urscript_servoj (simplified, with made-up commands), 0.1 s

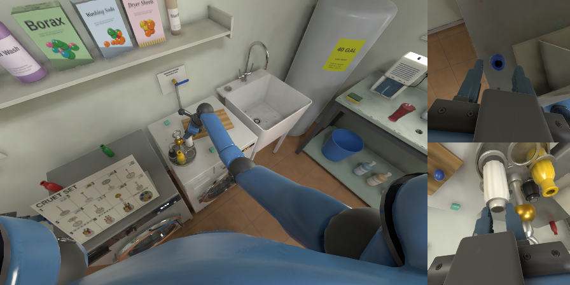R joints -21 39 57 25 -79 123, 646 97 200, 12 49 -87, -97 23 0, 24. L joints 78 31 66 23 -91 -75, 282 748 159, 40 2 -92, 3 -100 -1, 48. Torso joints 839. Base. Camera 102 -6 904, 56 -5 -83, -8 -100 0
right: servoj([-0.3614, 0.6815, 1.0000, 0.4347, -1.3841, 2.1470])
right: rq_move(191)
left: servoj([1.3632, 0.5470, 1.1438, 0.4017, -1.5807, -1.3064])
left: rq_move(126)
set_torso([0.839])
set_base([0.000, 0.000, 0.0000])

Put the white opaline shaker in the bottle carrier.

right: servoj([-0.3580, 0.6873, 0.9584, 0.4410, -1.3593, 2.1319])
right: rq_move(251)
left: servoj([1.3632, 0.5464, 1.1452, 0.4016, -1.5812, -1.3062])
set_base([0.000, 0.000, 0.0001])
